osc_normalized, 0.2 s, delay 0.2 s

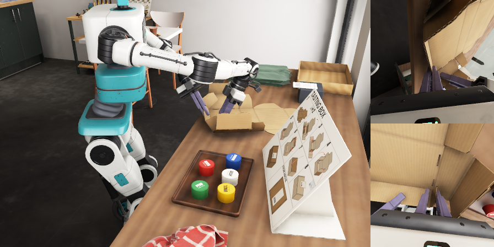R 436 -127 45, -43 -4 -90, 2 -100 4, 22. L 394 -23 39, 41 -62 -67, 84 -3 54, 3. Base. Camera 224 -1336 685, 5 88 -47, 100 -7 -1

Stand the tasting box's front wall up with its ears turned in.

[0.015, -0.001, 0.018, 0.002, -0.109, -0.011, 0.66, 0.027, -0.005, 0.004, 0.009, 0.133, 0.005, 0.99, 0.000, 0.000, 0.000]
